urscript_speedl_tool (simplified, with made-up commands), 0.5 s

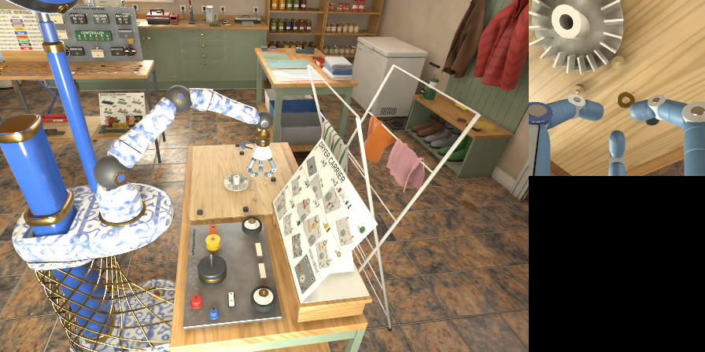R 13 774 1167, -1 100 -1, 84 2 55, 32, tips 0 -24 132, 21 12 133, -20 12 133. Base. Camera 837, 2 56 83, 100 -4 0

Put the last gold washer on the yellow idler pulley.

speedl(in_tool([0.008, 0.013, 0.009, 0.00, 0.00, -0.02]), a=5)
rq_move(197)
set_thumb([0.000, 0.000, 0.000])
set_index([0.000, 0.000, 0.000])
set_middle([0.000, 0.000, 0.000])
set_base([0.000, 0.000, 0.000])
